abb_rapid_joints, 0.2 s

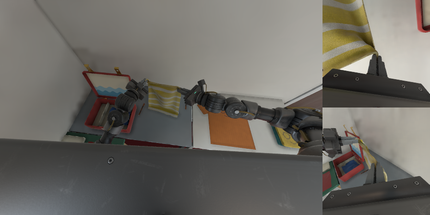R joints 49 48 -85 122 2 -30 55, 513 -83 363, 61 70 -36, 77 -64 7, 3. L joints 4 11 -23 120 2 -45 161, 567 128 366, 92 -30 -26, 39 79 48, 3. Torso joints 945. Base. Head 3 61. Camera 116 4 862, 48 3 -88, 5 -100 0
T_ROB_R: MoveAbsJ [49.2,47.5,-84.9,122.1,2.5,-29.6,55.2], vmax, fine, tool0;
T_ROB_R: g_MoveTo 2.8;
T_ROB_L: MoveAbsJ [3.5,10.9,-23.1,120.3,2.4,-45.1,160.8], vmax, fine, tool0;
T_ROB_L: g_MoveTo 2.7;
Set_torso [944.7];
Set_base [0.0,0.0,0.0];
Set_head [3.1,61.1];

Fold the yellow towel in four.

T_ROB_R: MoveAbsJ [48.1,46.3,-84.9,118.0,3.3,-28.3,53.0], vmax, fine, tool0;
T_ROB_R: g_MoveTo 0.0;
T_ROB_L: MoveAbsJ [5.1,9.9,-23.2,115.7,1.9,-43.7,160.9], vmax, fine, tool0;
T_ROB_L: g_MoveTo 1.0;
